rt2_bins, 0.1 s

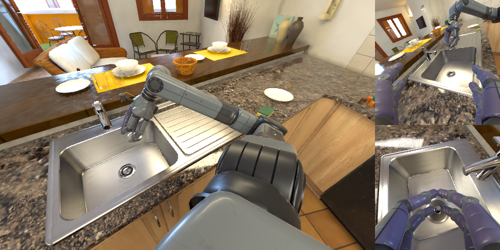R 553 -315 1017, 37 47 -80, 79 -61 0, 0, tips 22 -8 175, 22 8 175, -22 18 176, -22 -18 176. L 601 110 1103, 17 -94 -29, -94 -7 -34, 151, tips 22 88 176, 22 -88 176, -22 -88 176, -22 88 176. Camera 96 -71 1447, 41 -63 -66, -84 -55 0

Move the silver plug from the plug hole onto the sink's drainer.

0 123 109 130 127 128 118 254 128 128 128 128 128 128 128 128 128 128 128 128 128 128 128 128 128 128 0 128 128 128 128 128 128 128 128 128 128 128 128
